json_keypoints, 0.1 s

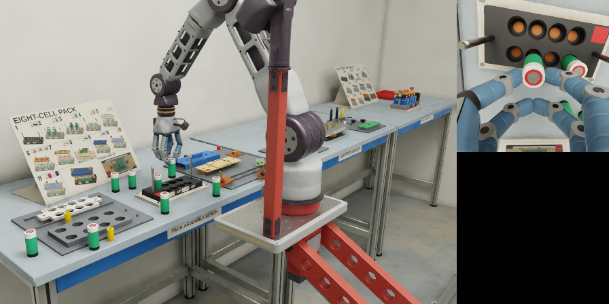R 742 45 970, -1 1 -100, -18 98 1, 19, tips 18 -16 146, 18 19 147, -18 5 142, -18 -5 142. Base. Camera -374 989 1430, 64 -72 -29, -74 -67 1
{"arm": {"points": [743.3, 43.4, 1089.9, 745.2, 25.7, 969.6, 738.2, 64.1, 970.2], "thumb": [18.4, -16.3, 146.3], "index": [18.4, 18.7, 146.9], "middle": [-18.4, 4.9, 142.1], "ring": [-18.4, -5.0, 142.0]}, "base": [0.0, 0.0, 0.000]}

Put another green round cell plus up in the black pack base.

{"arm": {"points": [742.4, 44.3, 1082.4, 743.4, 33.8, 962.3, 739.1, 57.3, 962.6], "thumb": [18.4, 9.8, 133.3], "index": [18.4, -20.3, 124.9], "middle": [-18.4, -18.1, 128.1], "ring": [-18.4, 18.0, 128.0]}, "base": [0.1, 0.0, 0.000]}
